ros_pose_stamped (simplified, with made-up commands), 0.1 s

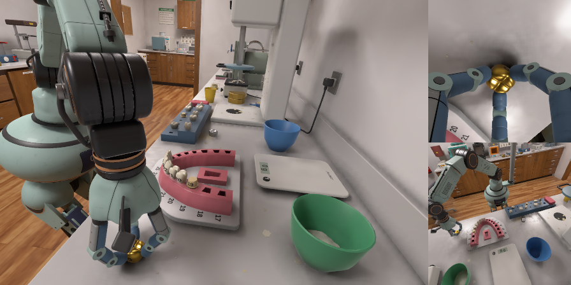R 422 -442 21, 1 0 -100, -100 6 -1, 26, tips 0 -19 145, 18 11 145, -20 11 145. Base. Camera 557 -659 326, -8 90 -43, 99 12 7
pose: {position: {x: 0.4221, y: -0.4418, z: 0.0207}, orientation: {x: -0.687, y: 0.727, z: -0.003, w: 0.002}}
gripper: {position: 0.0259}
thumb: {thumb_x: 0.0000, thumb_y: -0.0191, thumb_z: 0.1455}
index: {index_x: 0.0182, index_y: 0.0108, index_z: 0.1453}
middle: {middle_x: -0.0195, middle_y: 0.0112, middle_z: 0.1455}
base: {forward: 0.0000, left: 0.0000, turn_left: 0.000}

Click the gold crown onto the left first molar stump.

pose: {position: {x: 0.4221, y: -0.4418, z: 0.0317}, orientation: {x: -0.687, y: 0.727, z: -0.003, w: 0.002}}
gripper: {position: 0.0110}
thumb: {thumb_x: 0.0000, thumb_y: 0.0041, thumb_z: 0.1327}
index: {index_x: -0.0102, index_y: -0.0060, index_z: 0.1255}
middle: {middle_x: 0.0097, middle_y: -0.0058, middle_z: 0.1253}
